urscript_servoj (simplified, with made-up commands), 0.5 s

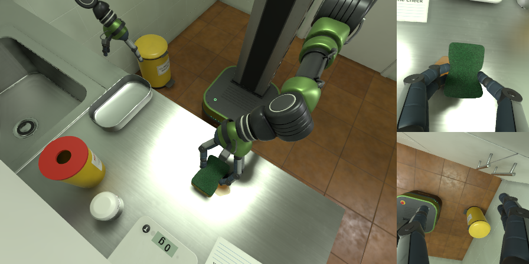R joints 26 29 55 28 -110 45, 563 -398 824, 5 -2 -100, 38 -92 3, 126, tips 0 -75 146, 12 74 147, -12 74 147. L joints 4 34 59 46 -71 67, 786 190 935, 53 0 -84, 0 -100 0, 46, tips 0 33 146, 12 -30 147, -12 -31 147. Torso joints 693. Camera 943 226 1467, -38 -23 -90, -58 82 3
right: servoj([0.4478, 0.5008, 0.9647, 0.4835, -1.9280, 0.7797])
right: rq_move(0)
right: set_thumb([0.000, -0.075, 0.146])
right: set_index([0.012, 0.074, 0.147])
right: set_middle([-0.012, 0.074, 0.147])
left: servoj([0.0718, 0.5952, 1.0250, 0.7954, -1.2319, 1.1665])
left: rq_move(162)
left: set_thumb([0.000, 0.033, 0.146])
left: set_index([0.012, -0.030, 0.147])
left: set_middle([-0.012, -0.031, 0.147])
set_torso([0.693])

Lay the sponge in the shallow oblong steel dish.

left: servoj([0.1323, 0.5946, 1.0270, 0.8044, -1.2811, 1.1278])
left: rq_move(192)
left: set_thumb([0.000, 0.028, 0.145])
left: set_index([0.012, -0.028, 0.146])
left: set_middle([-0.012, -0.027, 0.147])
